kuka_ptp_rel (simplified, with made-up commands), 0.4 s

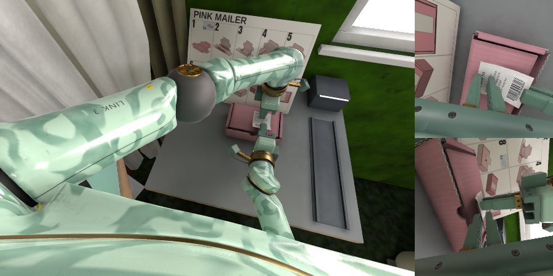R joints -6 -2 -28 105 -52 -38 -25, 468 -87 875, 97 -1 -24, 24 2 97, 8. L joints 78 -23 -93 20 105 -87 -20, 539 -85 867, 4 -2 -100, -100 0 -4, 12. Torso joints 356. Base. Camera 113 15 1377, 48 11 -87, 23 -97 0

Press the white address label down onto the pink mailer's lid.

R: PTP_REL {A1 -2.87, A2 0.33, A3 -0.65, A4 2.70, A5 -1.27, A6 -0.26, A7 0.24}
R: GRIP(9.1)
L: PTP_REL {A1 0.02, A2 0.11, A3 -0.01, A4 0.24, A5 0.00, A6 -0.03, A7 0.14}
L: GRIP(11.9)
